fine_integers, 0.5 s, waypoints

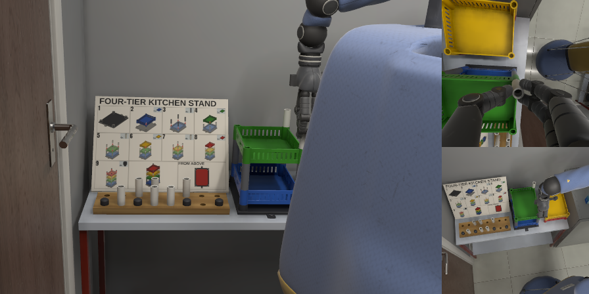R 593 -212 249, -6 2 -100, -91 40 6, 8, tips 0 -15 175, 15 17 177, -15 15 177. Camera -477 667 641, 82 -47 -31, -48 -87 5
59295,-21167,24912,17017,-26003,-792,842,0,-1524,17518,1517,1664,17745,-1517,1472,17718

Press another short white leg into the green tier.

59265,-21149,24764,17027,-26011,-772,1816,0,-2069,17533,1517,2035,17758,-1517,1980,17721
